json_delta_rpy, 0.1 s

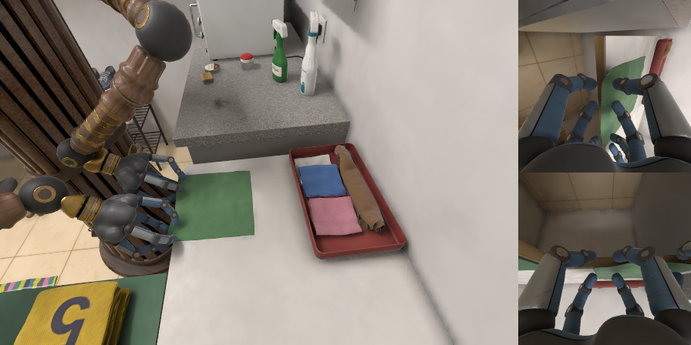R 455 -233 827, 62 28 -73, 20 84 50, 51, tips 0 -35 179, 35 0 179, 0 35 179, -35 0 179. L 385 -76 826, 71 32 -62, 11 83 55, 49, tips 0 34 179, 34 0 178, 0 -34 178, -34 0 178. Base. Camera 834 -444 1419, -26 62 -74, 94 33 -5

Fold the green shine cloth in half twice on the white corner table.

{"right": {"position": {"x": -0.7, "y": 2.0, "z": -1.1}, "rotation": {"roll": -0.2, "pitch": -0.5, "yaw": 0.6}}, "left": {"position": {"x": 0.8, "y": 0.1, "z": -0.7}}}
